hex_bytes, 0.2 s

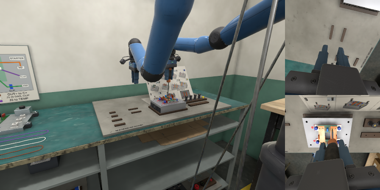R 179 159 950, 0 100 1, 81 0 58, 30. L -49 169 893, -2 100 7, 43 7 -90, 24. Base. Camera 386, 0 28 96, 100 1 0

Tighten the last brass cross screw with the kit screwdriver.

7FF7FE7F77F97F3798C8D800800800800800800BED800800800
